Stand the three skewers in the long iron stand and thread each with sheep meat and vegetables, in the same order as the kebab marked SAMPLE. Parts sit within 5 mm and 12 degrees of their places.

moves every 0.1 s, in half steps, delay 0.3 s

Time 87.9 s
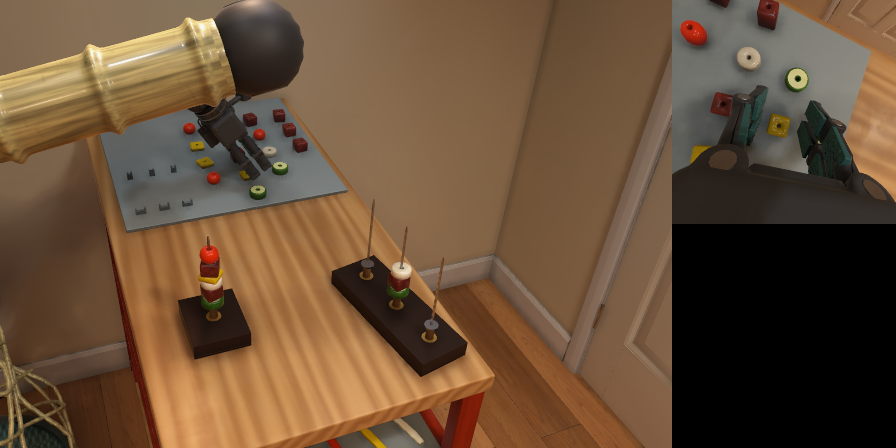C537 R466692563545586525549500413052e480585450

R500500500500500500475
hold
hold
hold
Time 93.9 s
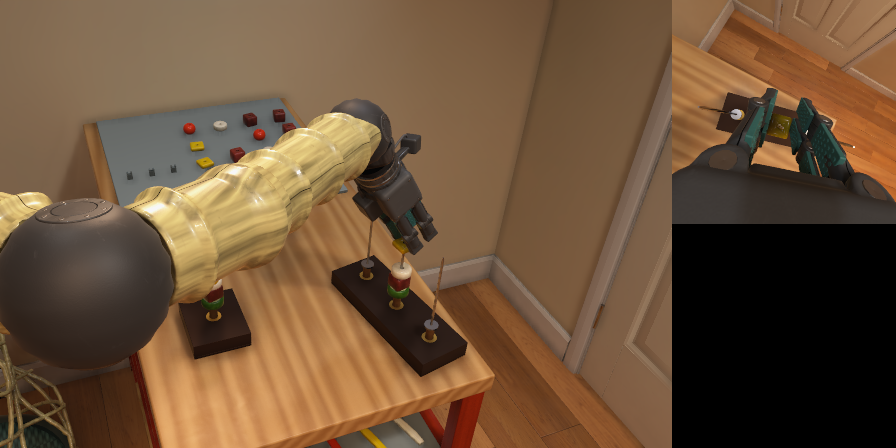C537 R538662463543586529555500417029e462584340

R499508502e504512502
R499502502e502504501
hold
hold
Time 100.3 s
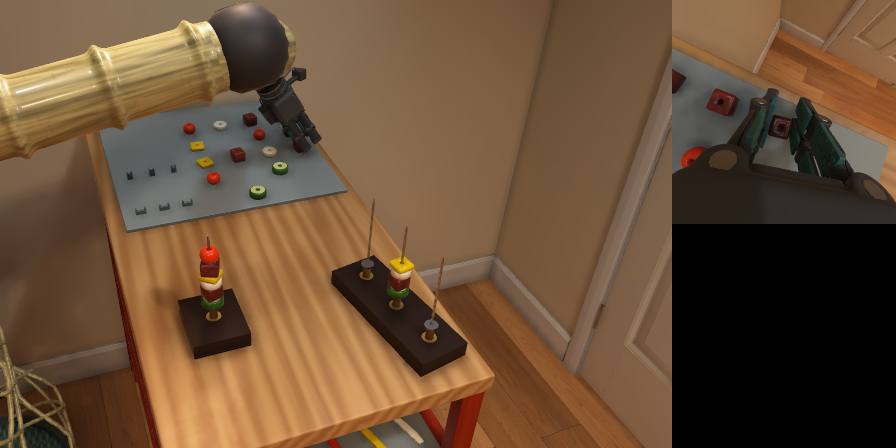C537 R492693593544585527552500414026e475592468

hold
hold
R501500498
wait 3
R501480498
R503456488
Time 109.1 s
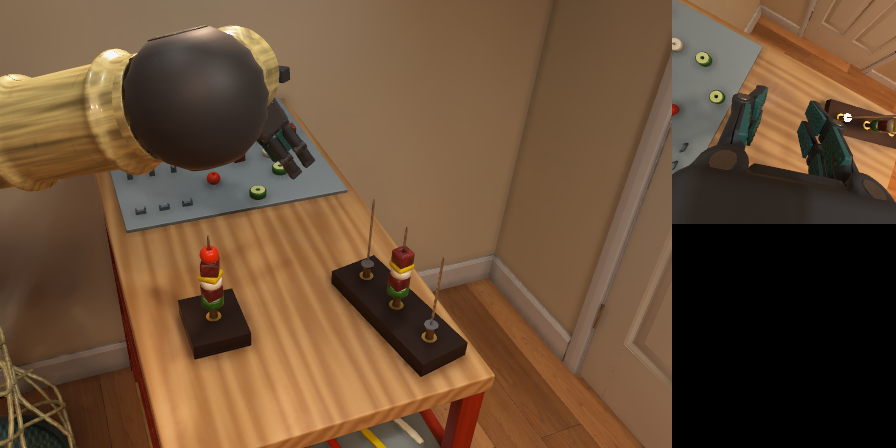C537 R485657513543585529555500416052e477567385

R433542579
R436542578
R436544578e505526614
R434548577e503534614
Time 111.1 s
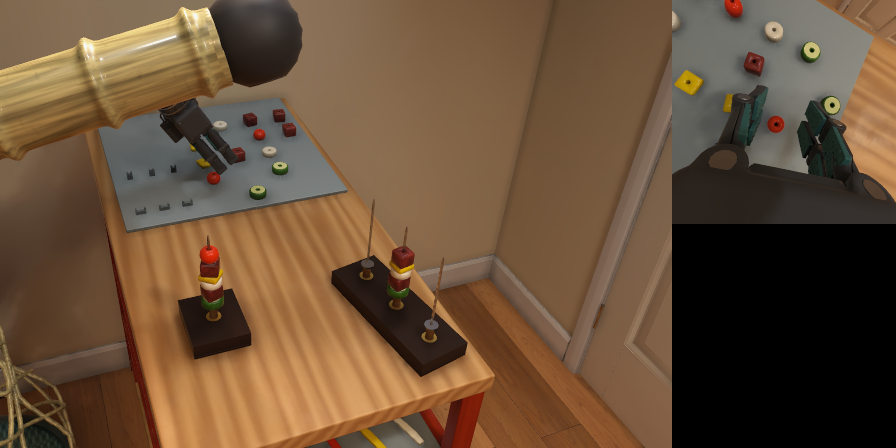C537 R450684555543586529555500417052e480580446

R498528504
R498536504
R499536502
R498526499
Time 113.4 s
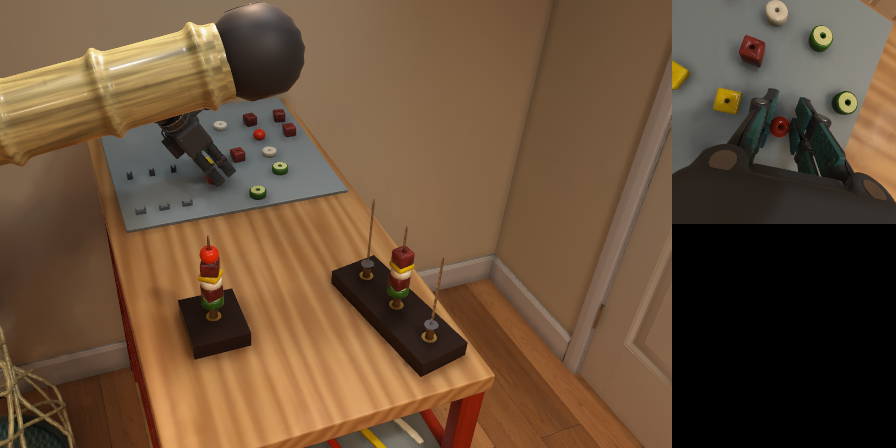C537 R449693556543586529555500417025e481586450

R542434456
R556434441
R561440436
R561446434
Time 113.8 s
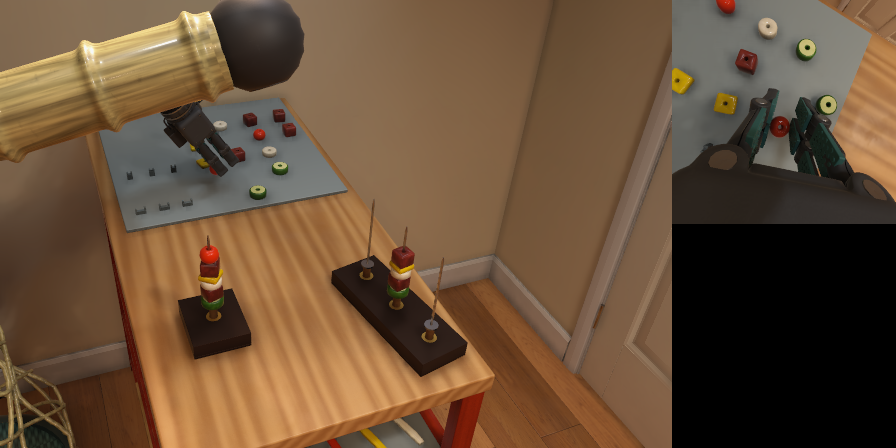C537 R454682551543586529555500417025e481578440

R564450433
R565452430
R566452428
R568456428e488490398
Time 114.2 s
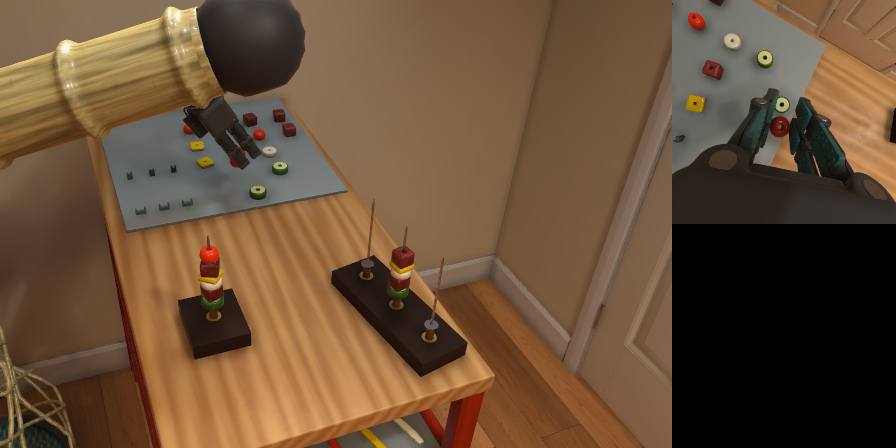C537 R467670537543586529555500417025e481570417

R567458430e486494397
R567460430e482496402
R568460428e478498405
R568462428e475500408
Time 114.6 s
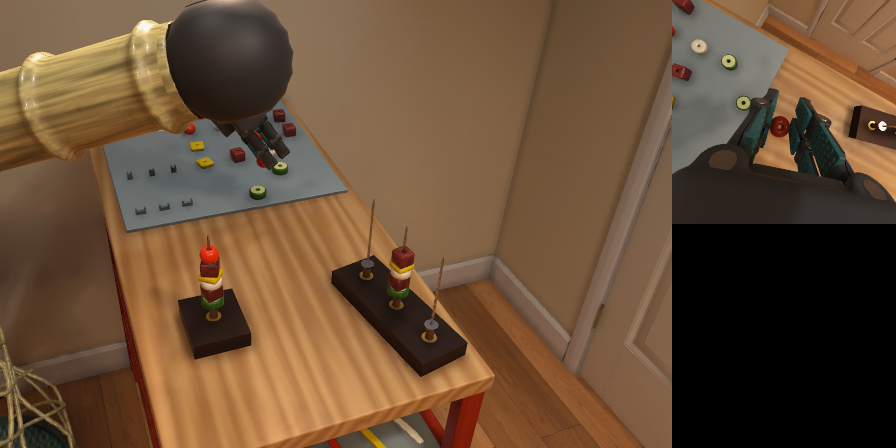C537 R482660521543586529555500417025e479567394

R568464428e474504411
R569466427e472508415
R569466427e472510420
R571468427e473514424
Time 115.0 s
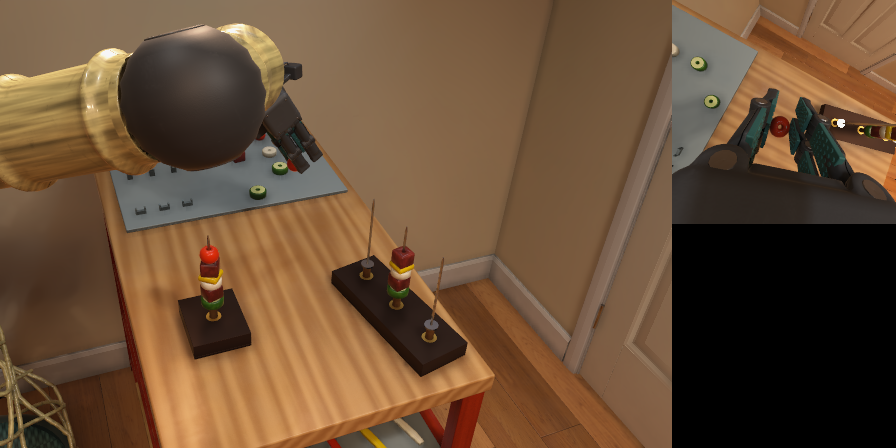C537 R497652505543586529555500417025e473567374

R571472425
R571476425
R571478425
R571484425
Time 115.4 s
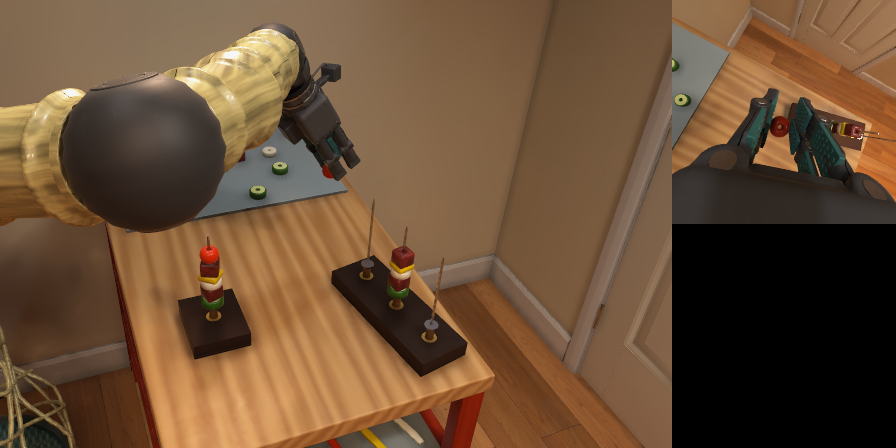C537 R514645487543586529555500417025e467570357

R570490425
R565500430
R560512438e488530467
R541518458
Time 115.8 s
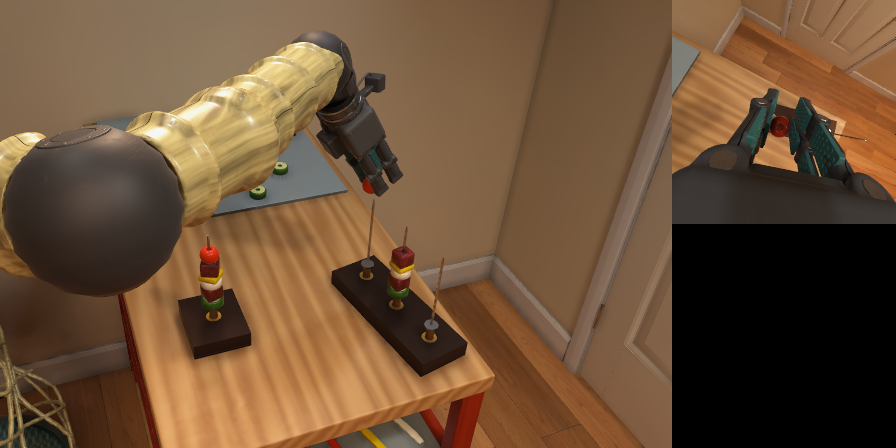C537 R528642473543586529555500417025e462574344

R522518477
R507510492
hold
hold
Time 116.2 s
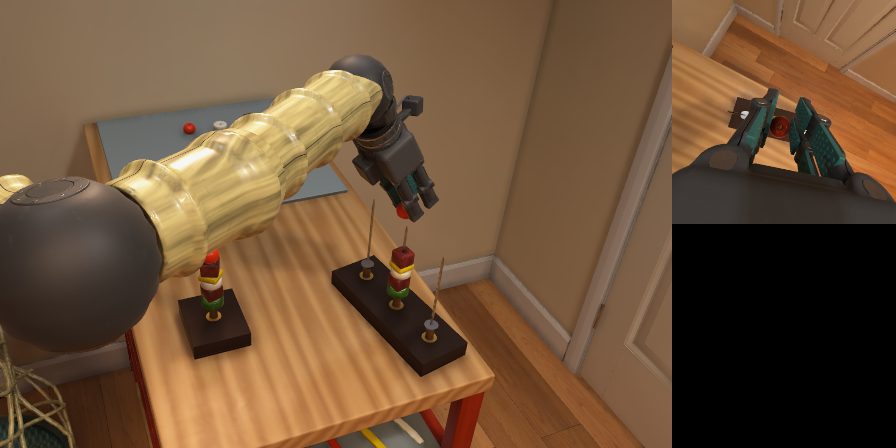C537 R538646463543586529555500417025e460579339

hold
hold
hold
hold
R499508502
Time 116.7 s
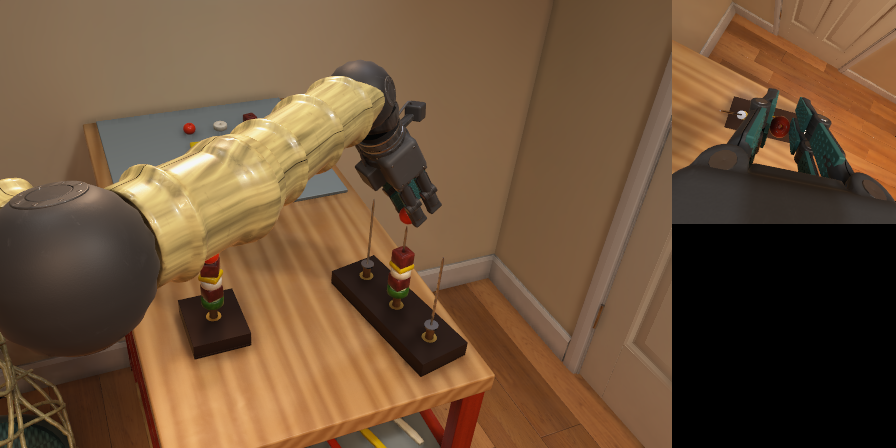C537 R538646463543586528555500417025e460579339

R499518502
R499526502
R499530502
R499540502
R499548502
R500540500
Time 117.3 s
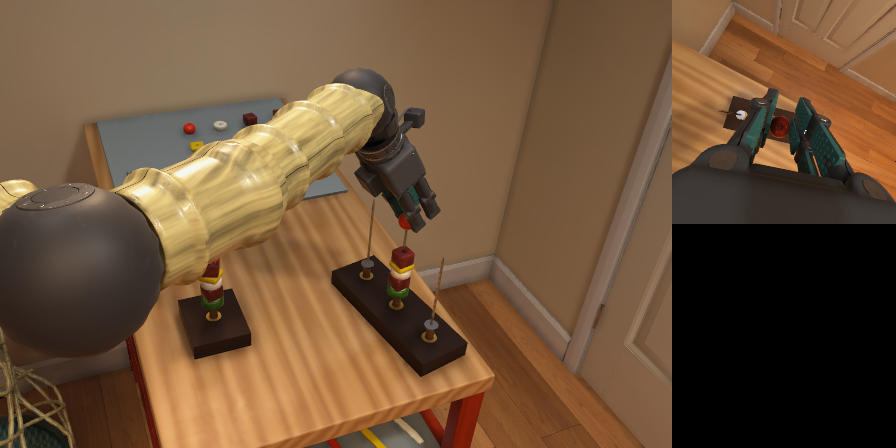C537 R538651463543586528555500417025e461581340

R498524499
R497510501
hold
hold
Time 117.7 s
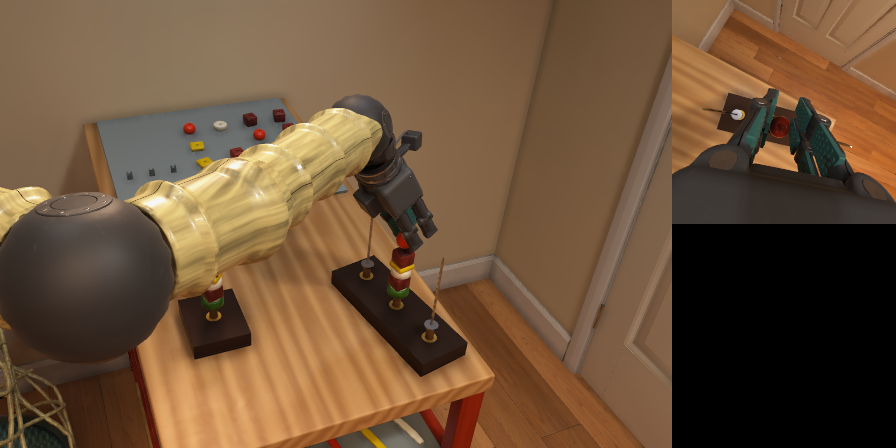C537 R538659463543586528555500417025e462583340

hold
R500498500500500500526
hold
hold
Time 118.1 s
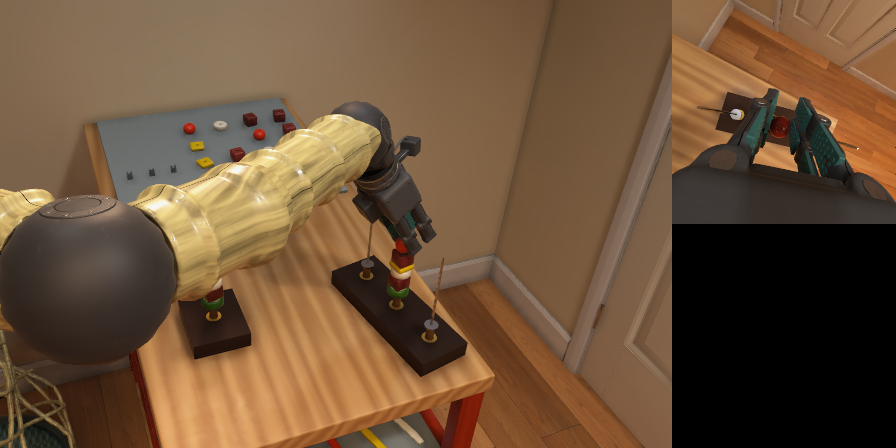C537 R538660463543586528555500417025e462583340

hold
hold
hold
R496486500
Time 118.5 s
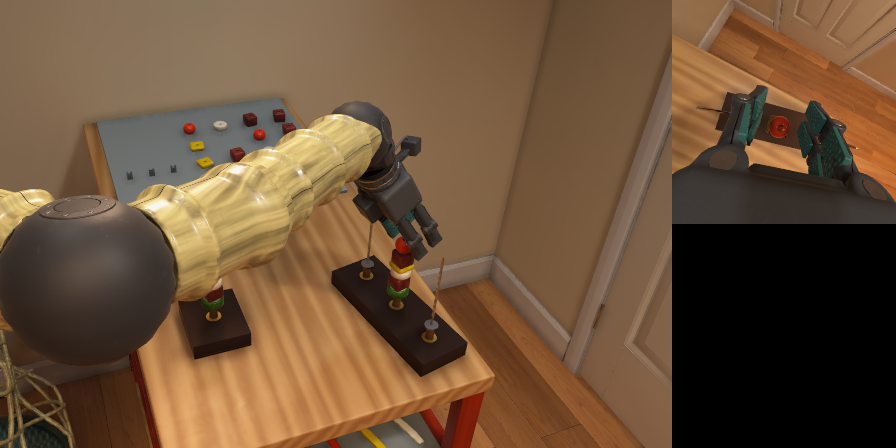C537 R538659463543586528555500417052e462583340

R489464495
R478442502
R462426519
R447434545
R435458569e514472534
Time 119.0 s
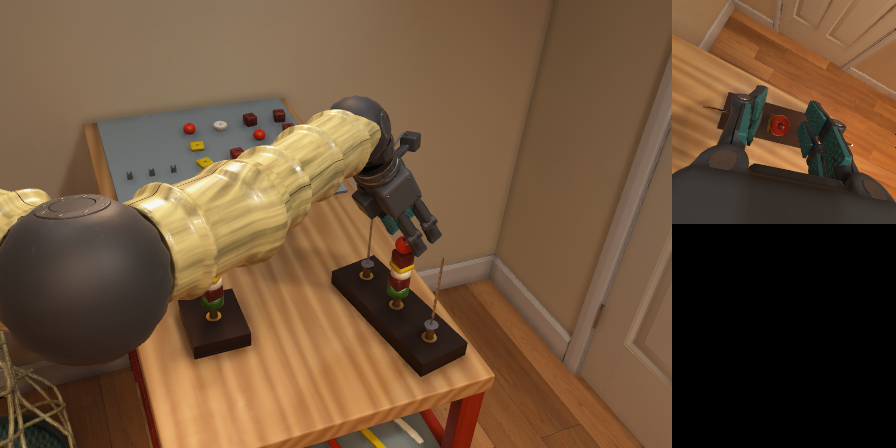C537 R536655462543586528555500417052e460581339

R428484585
R431502589
R433514589
R433522589
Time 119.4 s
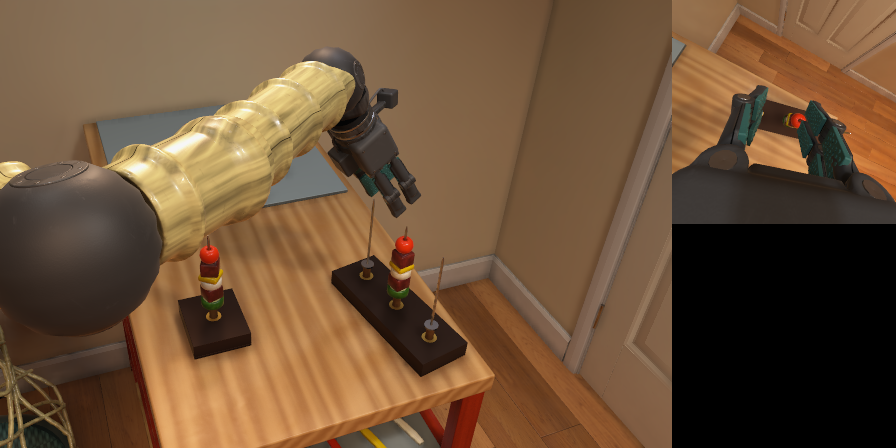C537 R522643475543586528555500417052e462575345

R436528588
R438532587
R438536587e535494590
R438538587e533500593
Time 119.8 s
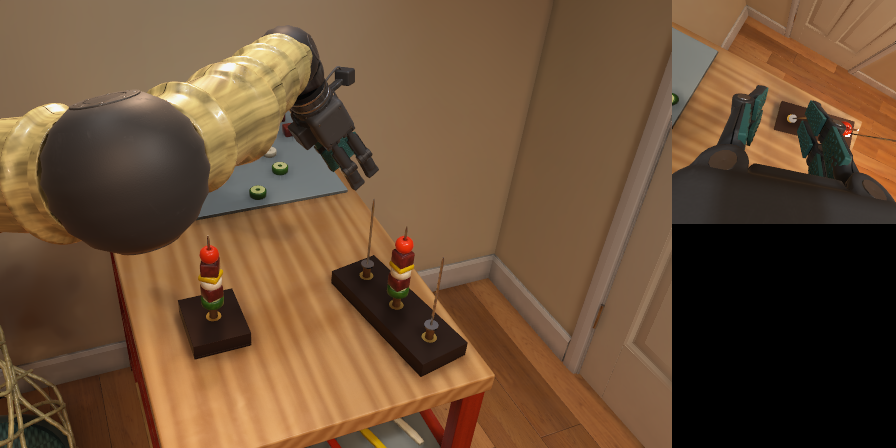C537 R510647492543586528555500416052e469568362

R441542586e531502599
R442544584
R443548582
R443552581
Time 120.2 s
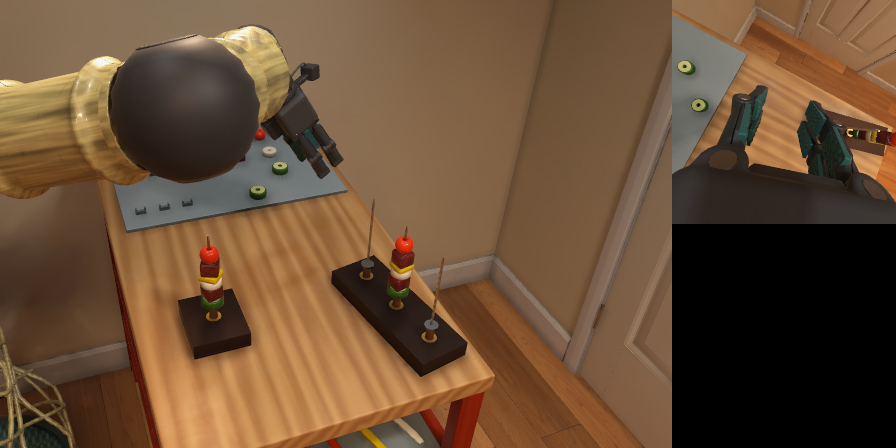C537 R497655511543586528555500416052e476567383

R446556579
R447560578
R452564571
R456566564
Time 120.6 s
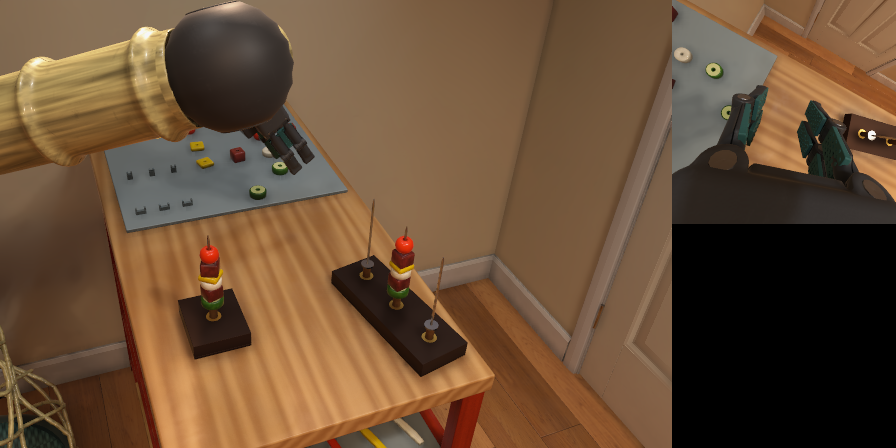C537 R485666528543586528555500416052e481570406

R468558547e509544568
R478542528
R488524513
R496508505
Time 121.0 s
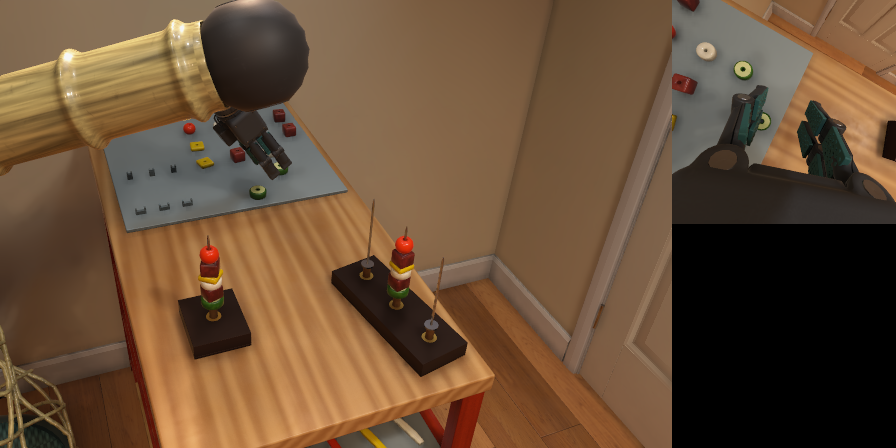C537 R475679543543586528555500416052e483577425

hold
hold
R501500498
hold
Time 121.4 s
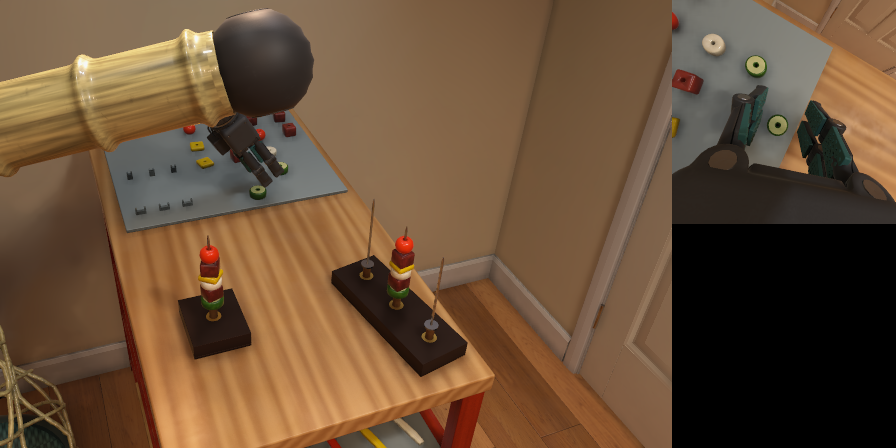C537 R473684546543586528555500417052e484580428

hold
R501500498
hold
hold
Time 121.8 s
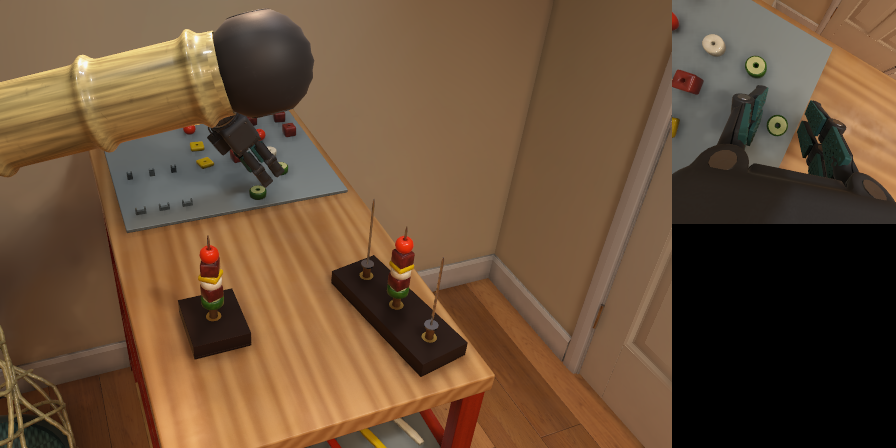C537 R473684546543586529555500417052e484580428

hold
R498514499
R498528499
R500536500
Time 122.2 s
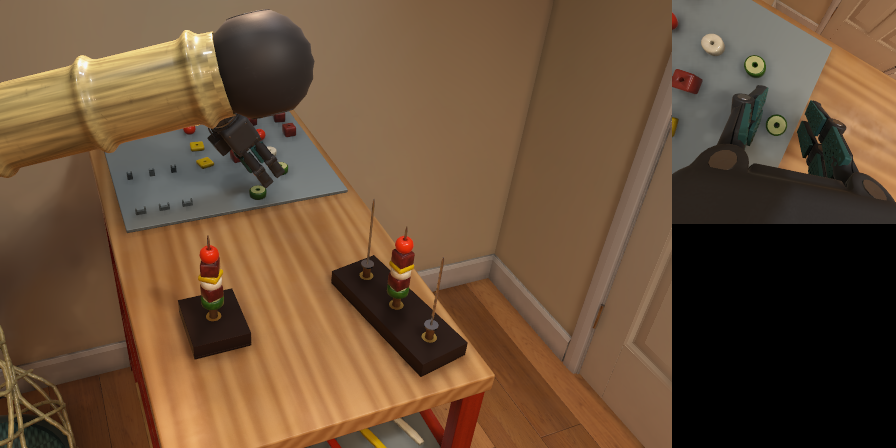C537 R473684545543586529555500417052e484580427

R500536500
R500528500
R500516500
hold
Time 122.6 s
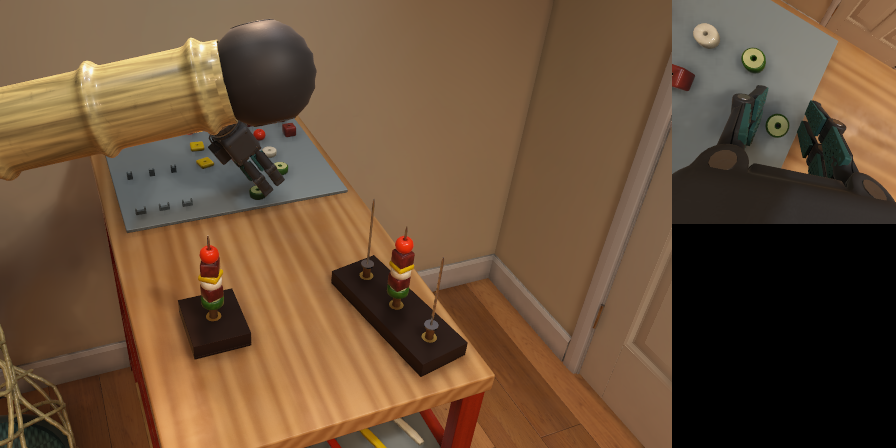C537 R473691545543586529555500417052e485584429

R498502499
R498500499498500499477
hold
hold
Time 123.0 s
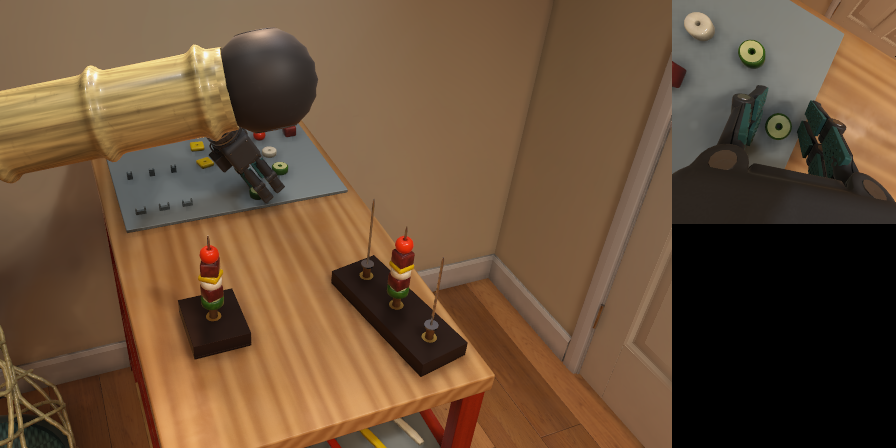C537 R473693545543586528555500417052e485586429

hold
hold
hold
R499500502500500500496
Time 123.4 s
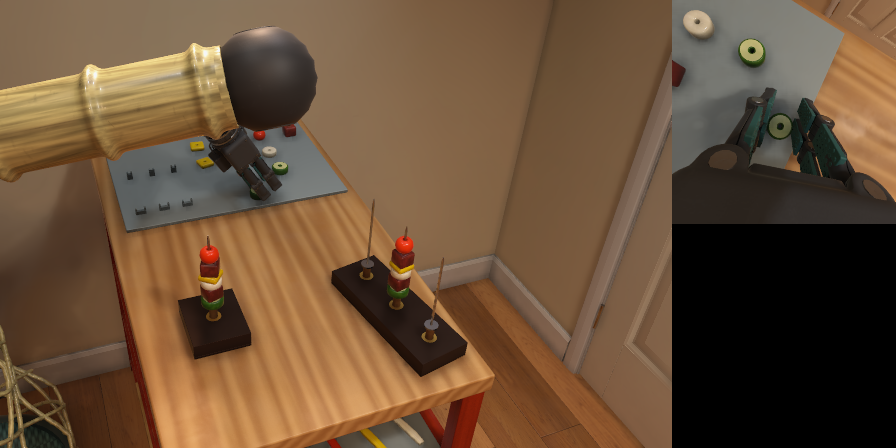C537 R473693545543586528555499417031e485586430

hold
R498500504
hold
hold
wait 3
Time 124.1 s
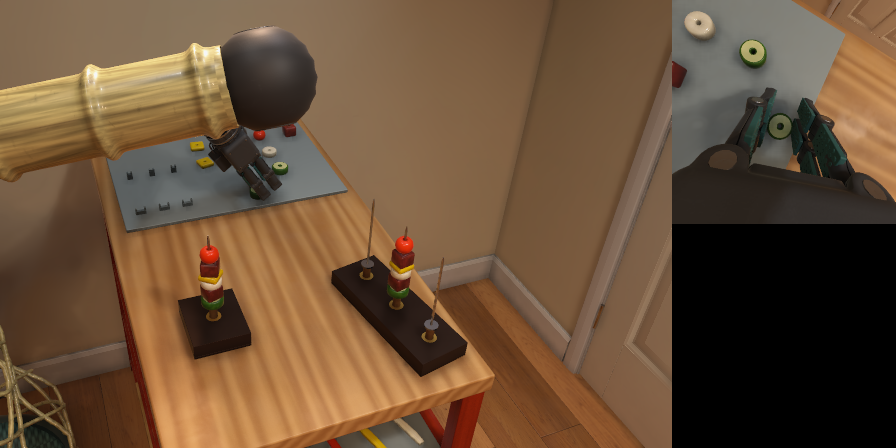C537 R473693546543586528555499417031e485586431

R501476498
R505452493
R517428474
R531420456
R545420443
R550428436
